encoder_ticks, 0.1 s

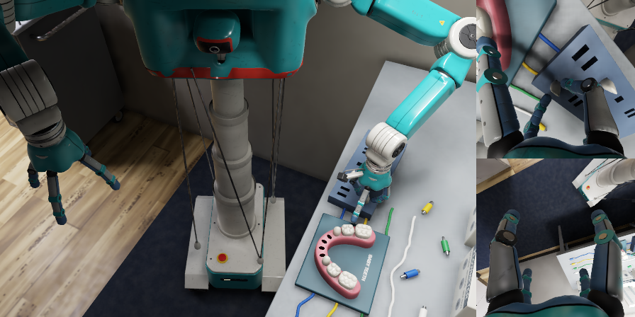R joints 101 48 -88 69 -70 89 131, 555 -218 405, 0 0 -100, 0 100 0, 126, tips 0 -73 123, 72 0 123, 0 72 123, -72 0 123. L joints 26 73 -60 112 -119 65 -72, 319 393 59, 0 0 -100, -50 -87 0, 25, tips 0 20 123, 95 0 110, 0 -19 123, -97 0 108. Torso joints 637. Base. Camera 982 115 988, -64 -6 -76, -5 100 -3
3200,2589,1043,2836,1249,3062,3535,126,0,-73,123,72,0,123,0,72,123,-72,0,123,2339,2874,1362,3325,692,2785,1230,25,0,20,123,95,0,110,0,-19,123,-97,0,108,637,0,0,2048

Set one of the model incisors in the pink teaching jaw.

3200,2589,1043,2836,1249,3062,3535,126,0,-73,123,72,0,123,0,72,123,-72,0,123,2334,2863,1357,3310,681,2777,1227,19,0,15,122,96,0,109,0,-15,121,-96,0,109,637,0,0,2048
